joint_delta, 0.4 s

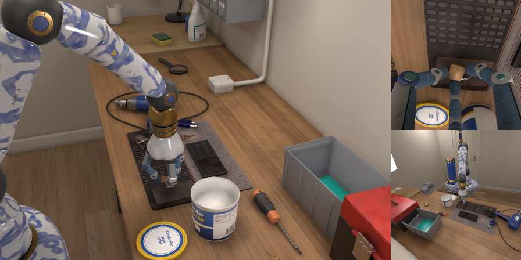R joints 77 24 4 115 -3 42 43, 174 -396 41, 0 0 -100, -41 -91 0, 24, tips 0 -22 145, 23 12 147, -11 4 144. Torso joints 536. Camera -619 -220 700, 81 -26 -53, -31 -95 0

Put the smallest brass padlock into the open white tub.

R502474500488504538492485t500510496i480489491m514496493
